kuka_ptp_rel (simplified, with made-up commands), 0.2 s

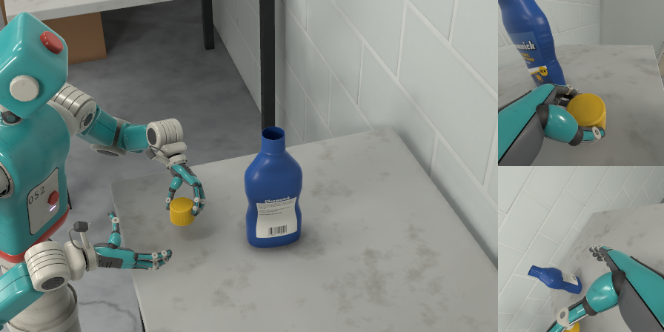R joints 54 49 -19 110 -84 52 -87, 402 -93 1012, 1 100 10, 91 4 -41, 63, tips 10 -25 69, 14 87 70, 2 88 71, -8 88 68, -20 82 55. L joints -7 37 20 138 64 -67 43, 305 153 823, 12 -71 -70, -99 -14 -3, 44, tips 10 -4 82, 14 -58 83, 3 -58 83, -8 -55 80, -18 -54 72. Torso joints 237. Camera 1043 -864 1930, -39 68 -63, 88 48 -2

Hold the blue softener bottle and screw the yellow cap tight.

R: PTP_REL {A1 3.76, A2 -1.79, A3 -6.43, A4 -0.72, A5 -3.40, A6 3.64, A7 15.28}
L: PTP_REL {A1 9.65, A2 6.84, A3 2.67, A4 -1.98, A5 2.65, A6 -5.92, A7 9.64}
L: GRIP(29.0)
